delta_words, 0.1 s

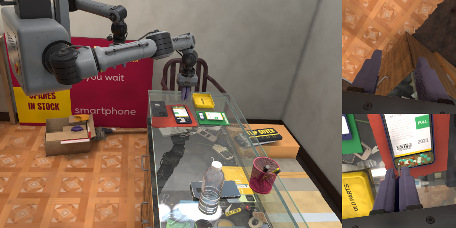R 135 698 1388, 0 100 0, -99 0 -16, 9. L -235 661 1649, 0 100 0, 83 0 56, 50. Base. Camera 1723, 5 50 87, 100 -9 0

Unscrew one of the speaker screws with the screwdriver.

R cw 30 close 9 L right 0 B500500500
